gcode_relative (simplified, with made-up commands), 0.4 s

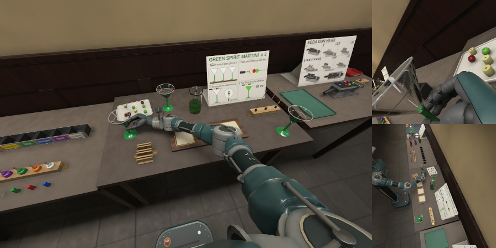R 620 183 885, -33 93 -14, 94 33 0, 10, tips 15 33 125, 24 58 126, 6 59 125, -10 40 66, -22 39 60. Base. Head -13 49. Camera 130 -19 1414, 63 -14 -76, -22 -98 0

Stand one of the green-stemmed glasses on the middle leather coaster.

G91 G1 X0.0 Y0.0 Z0.0 A0.0 B0.0 C0.0 S6.0
M100 (thumb) 0.0 0.9 -0.2
M100 (index) 0.3 0.0 -0.6
M100 (middle) 0.0 -4.2 0.2
